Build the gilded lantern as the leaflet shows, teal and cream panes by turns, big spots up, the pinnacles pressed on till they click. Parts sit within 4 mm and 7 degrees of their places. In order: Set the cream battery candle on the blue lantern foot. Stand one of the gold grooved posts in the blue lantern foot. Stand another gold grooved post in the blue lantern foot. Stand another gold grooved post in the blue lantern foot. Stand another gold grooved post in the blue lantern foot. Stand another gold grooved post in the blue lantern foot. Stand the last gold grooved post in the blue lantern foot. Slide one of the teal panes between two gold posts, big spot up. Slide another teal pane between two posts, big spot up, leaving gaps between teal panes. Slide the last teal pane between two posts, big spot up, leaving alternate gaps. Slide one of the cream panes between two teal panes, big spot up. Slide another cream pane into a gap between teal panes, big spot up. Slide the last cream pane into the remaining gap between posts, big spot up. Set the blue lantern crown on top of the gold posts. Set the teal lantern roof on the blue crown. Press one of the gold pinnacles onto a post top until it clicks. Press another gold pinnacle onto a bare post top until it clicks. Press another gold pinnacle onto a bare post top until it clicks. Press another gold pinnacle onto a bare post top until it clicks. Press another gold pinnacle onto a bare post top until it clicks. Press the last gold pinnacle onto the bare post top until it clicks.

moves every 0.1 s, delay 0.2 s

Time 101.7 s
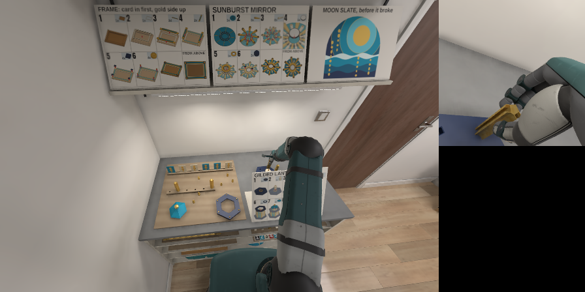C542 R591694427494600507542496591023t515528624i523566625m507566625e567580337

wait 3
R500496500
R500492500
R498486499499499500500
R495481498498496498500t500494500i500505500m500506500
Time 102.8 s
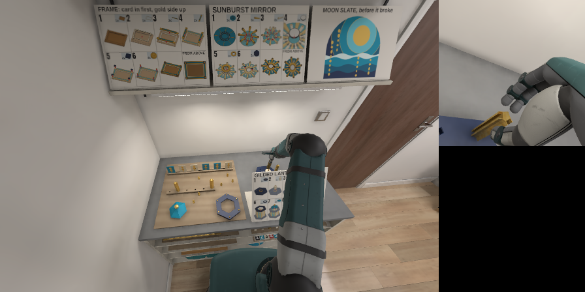C542 R588686425498600501532500595034t515522624i523571625m507572625e564573334

R454497486483463486500
R453498485483461487500
R453498484484460488500
R454499483485460489500
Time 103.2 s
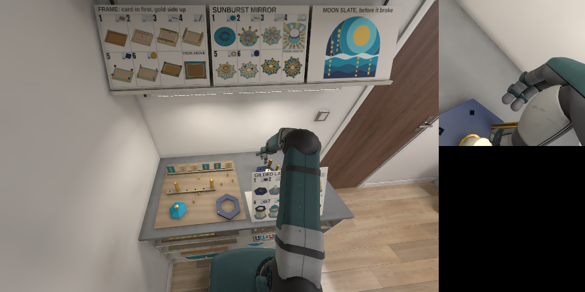C542 R572683419521596484486519597036t515521624i523572625m507572625e555570333

R454499483485459490500
R454499483485459491500
R455498483486458492500
R456499482487458493500
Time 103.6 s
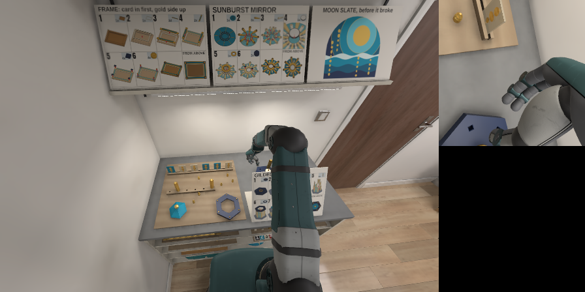C542 R554682412546587484441544567036t515521624i523572625m507573625e545569334

R457499481487458494500
R457499481487458496500
R458498482486458496500
R459498482486458498500
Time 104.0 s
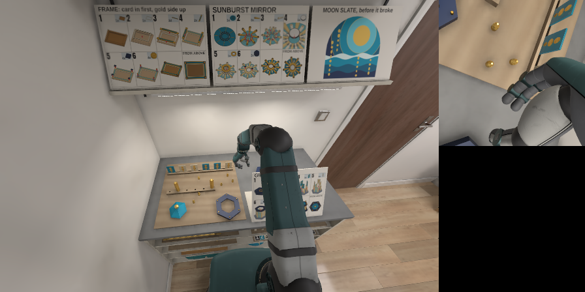C542 R537681405559581501420559513036t515521624i523572625m507573625e535569334

R460498481486458499500
R461498482487458500500
R461497483486458501500
R461497483485458502500
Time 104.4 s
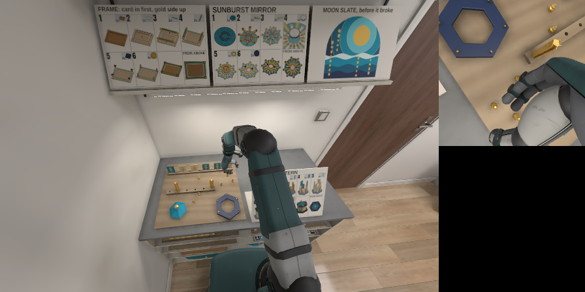C542 R519680398554581522433557454036t515521624i523572625m507573625e525571333

R461497483484459503500
R462497484484460504500
R466497486485464504500
R471498488487469504500
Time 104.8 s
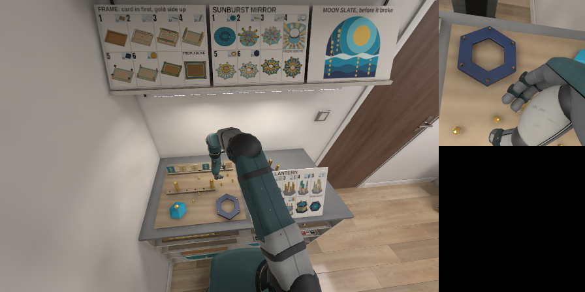C542 R501679391535589531473541413036t515521624i523572625m507573625e515575332

R480499492490478504500
R488500496494487502500
R495500498497494501500
hold
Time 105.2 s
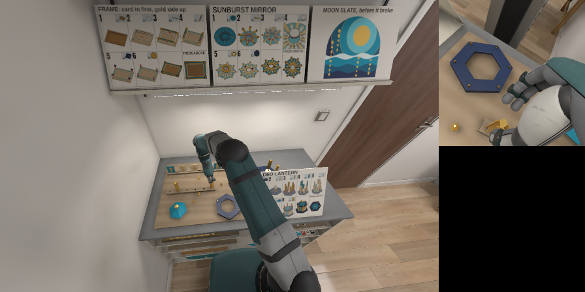C542 R489679386518595525508524403036t515521624i523572625m507573625e509579332

hold
hold
hold
R500504501
R500510501
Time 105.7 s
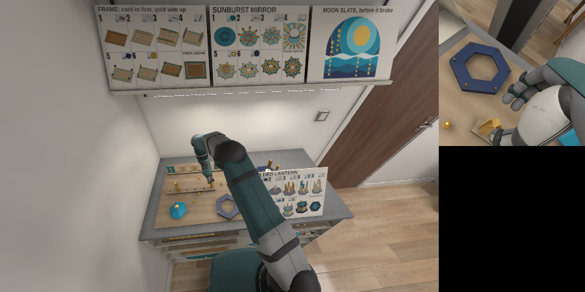C542 R488679386516596524511523403036t515521624i523572625m507573625e508579332

R500519501
R500525500500499500500
R500526500
R500523500t500506500i500494500m500495500
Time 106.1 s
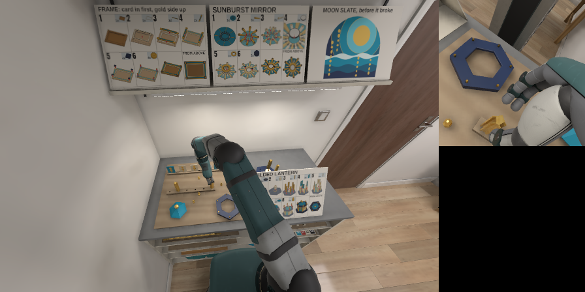C542 R488686386516596524512522403036t515521624i523572625m507573625e508584334

R500517500t500501500i500499500m499500500
R501511500t500507499i500497499m500498499
Rt500504500i500495500m500496500
Rt500503500i500496500m500491500
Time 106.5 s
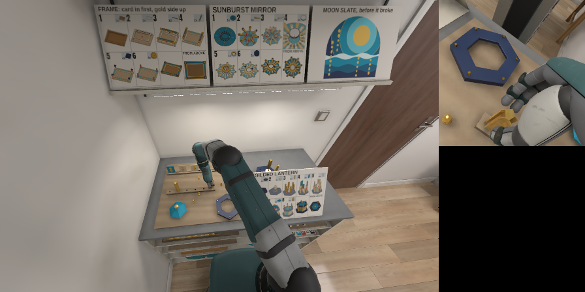C542 R488693386516596524512522403031t515524624i524569625m506571625e507588335

Rt500507501i500492501m500490501
Rt500503500i500495500m500496500
Rt500503500i500495500m500496500
Rt500504500i500497500m500497500
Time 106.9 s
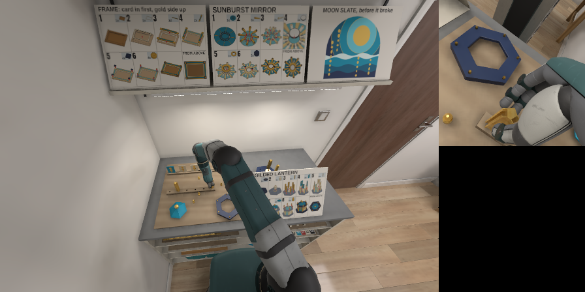C542 R488694386516596524512522403016t516531624i524562626m506561625e507589335

R500500499500500500500t500503499i500498499m500498499
Rt499503500i500499500m500498500
R500500500t500504499i500497499m500498499
Rt501510497i499494498m500495498
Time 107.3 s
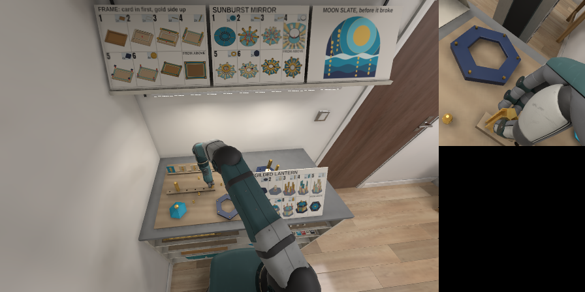C542 R488694386516596524512522403010t516534624i524559625m506559625e507588335

Rt501511497i499493498m500494498
Rt501508498i499496499m500495499
Rt501509497i499496499m499494498
Rt500508497m499495498
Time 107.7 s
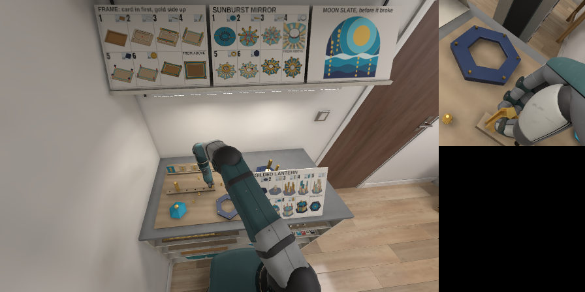C542 R488694386516596524512522403007t516535624i523556625m507559625e507589335

R499497499t500507498i500497499m499496498
R499494499t500505498i500498499
R498492498
R498492497m500497499
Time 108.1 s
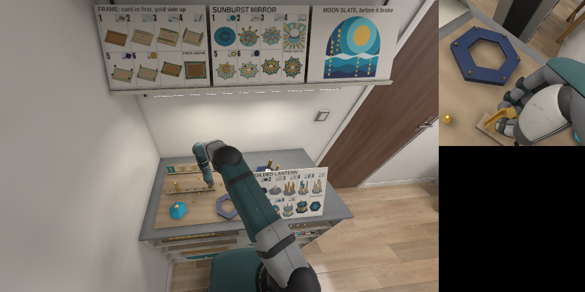C542 R488693386516596524512522403007t515536624i524557625m506558625e507588335

R497494495t501507498i499496499m500496498
R496496494500500499500t501510497i499495499m500495498
R495497494t501512496i499494498m500494497
R495498494500500499500t501509497m500495498
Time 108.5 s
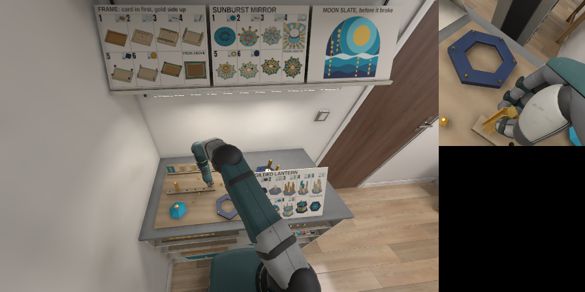C542 R487690384517596524512522403006t515536623i524557625m506557624e506585334

R496499494
R497498494
R498495497
R500491499500501500500
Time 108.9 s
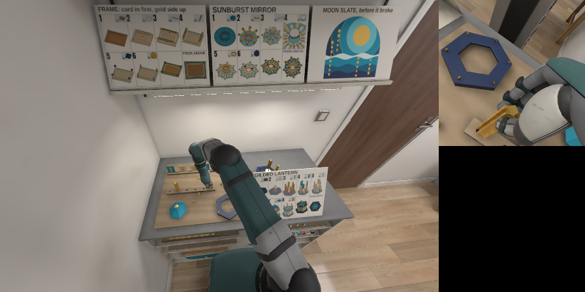C542 R485689382518595524512523403005t515537623i524556625m506557624e505584332

R501484500
R501480500500501500500
R504485502501504499500
R510494506504508499500
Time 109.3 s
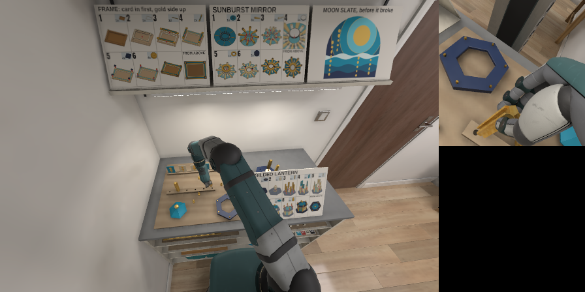C542 R485683382519595525511523403005t515537623i524556625m506557624e506580331

R520499512508517498500
R530499517511525497500
R538500522513532497500
R542501526515537497500
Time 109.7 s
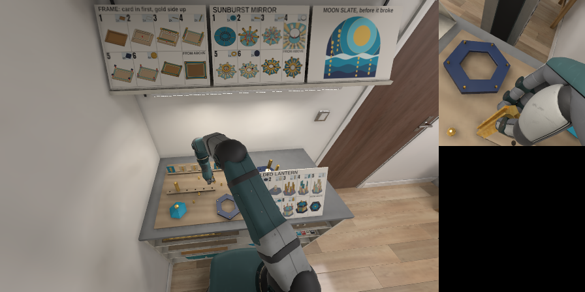C542 R495682388530591530485535407005t515537623i524556625m506557624e511577332

R545503527516540497500
R545504527515541498500t501510497i498493498m500495498
R545505528514541498500t501512496i498492497m500494497
R545506529514541499500t501513496i498491497m500493497
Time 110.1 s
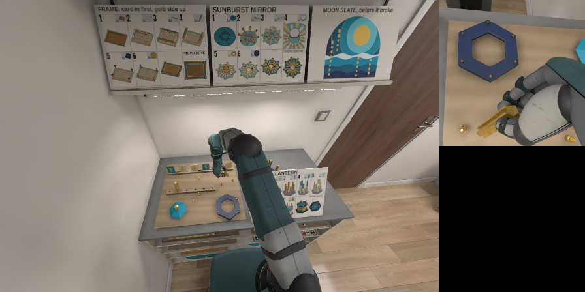C542 R513683397548584527445552434005t515537623i524556625m506557624e522575335

R545506529514541500500
R546505529514541501500
R547505529514541502500
R547505529514541503500
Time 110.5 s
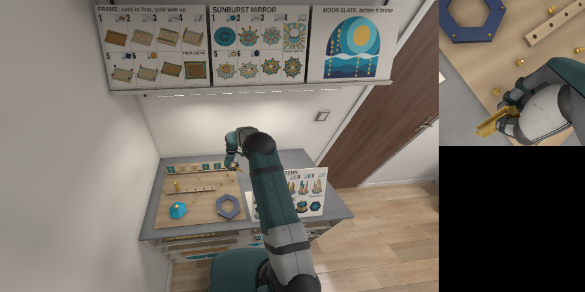C542 R533685409559580509421560488004t515537623i524556625m506556624e533577338

R548505529514540504500
R548504529514539505500
R544504526512536505500
R538503523511530505500
